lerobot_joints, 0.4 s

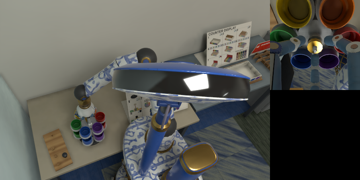R joints -2 36 66 115 -40 57 -152, 301 324 201, 0 0 -100, -50 -87 0, 40, tips 0 -29 147, 24 14 147, -24 14 146. Torso joints 582. Base. Camera -292 381 1298, 51 -28 -82, -39 -92 7
{"j1.pos": -1.6, "j2.pos": 35.7, "j3.pos": 66.3, "j4.pos": 114.5, "j5.pos": -39.6, "j6.pos": 56.5, "j7.pos": -152.3, "grip.pos": 28, "thumb_x.pos": 0.0, "thumb_y.pos": -28.7, "thumb_z.pos": 146.8, "index_x.pos": 24.1, "index_y.pos": 14.0, "index_z.pos": 146.9, "middle_x.pos": -24.2, "middle_y.pos": 13.9, "middle_z.pos": 146.5, "t1.pos": 582.0, "forward.pos": 0.0, "left.pos": 0.0, "turn_left.pos": 0.0}

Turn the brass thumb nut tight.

{"j1.pos": 0.8, "j2.pos": 39.7, "j3.pos": 71.1, "j4.pos": 114.4, "j5.pos": -44.3, "j6.pos": 59.6, "j7.pos": -166.2, "grip.pos": 29, "thumb_x.pos": 0.0, "thumb_y.pos": -28.6, "thumb_z.pos": 146.7, "index_x.pos": 24.5, "index_y.pos": 14.2, "index_z.pos": 147.0, "middle_x.pos": -24.5, "middle_y.pos": 14.8, "middle_z.pos": 146.8, "t1.pos": 581.9, "forward.pos": 0.0, "left.pos": 0.0, "turn_left.pos": 0.0}
